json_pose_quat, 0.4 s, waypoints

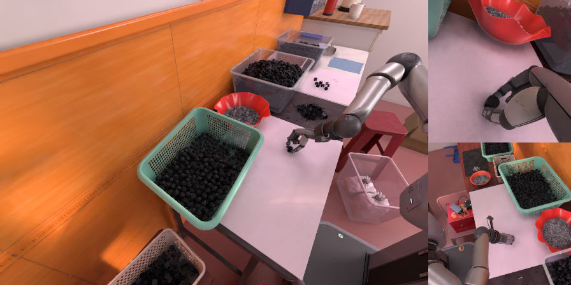R 449 -80 19, 20 32 -93, 85 -53 0, 8, tips 13 25 104, 13 53 105, 6 36 61, -8 34 55. Camera 410 498 556, 40 -58 -71, -82 -57 0
{"arm": {"position": [0.449, -0.080, 0.019], "rotation": [0.094, -0.857, -0.478, -0.167], "gripper": 0.008, "thumb": [0.013, 0.025, 0.104], "index": [0.013, 0.053, 0.105], "middle": [0.006, 0.036, 0.061], "ring": [-0.008, 0.034, 0.055]}}

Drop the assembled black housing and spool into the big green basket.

{"arm": {"position": [0.449, -0.080, 0.020], "gripper": 0.000, "thumb": [0.013, 0.027, 0.104], "index": [0.013, 0.050, 0.105], "middle": [0.006, 0.036, 0.059], "ring": [-0.008, 0.035, 0.052]}}
